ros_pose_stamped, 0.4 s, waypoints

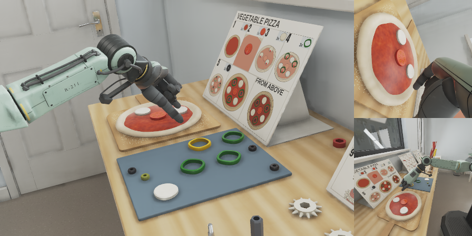R 683 -31 930, 46 -35 -82, 61 79 1, 49, tips 22 9 149, 19 103 150, 8 52 89, -13 49 80. Base. Camera 103 -758 1299, 57 72 -39, 74 -66 -12
pose: {position: {x: 0.6828, y: -0.0310, z: 0.9301}, orientation: {x: 0.306, y: 0.902, z: -0.095, w: 0.289}}
gripper: {position: 0.0490}
thumb: {thumb_x: 0.0217, thumb_y: 0.0094, thumb_z: 0.1487}
index: {index_x: 0.0193, index_y: 0.1028, index_z: 0.1497}
middle: {middle_x: 0.0080, middle_y: 0.0523, middle_z: 0.0893}
ring: {ring_x: -0.0131, ring_y: 0.0485, ring_z: 0.0795}
base: {forward: 0.0000, left: 0.0000, turn_left: 0.000}

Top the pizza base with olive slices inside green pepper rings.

pose: {position: {x: 0.5644, y: -0.1469, z: 0.9265}, orientation: {x: 0.348, y: 0.890, z: -0.106, w: 0.274}}
gripper: {position: 0.0496}
thumb: {thumb_x: 0.0197, thumb_y: 0.0094, thumb_z: 0.1487}
index: {index_x: 0.0197, index_y: 0.1022, index_z: 0.1505}
middle: {middle_x: 0.0080, middle_y: 0.0523, middle_z: 0.0895}
ring: {ring_x: -0.0131, ring_y: 0.0485, ring_z: 0.0798}
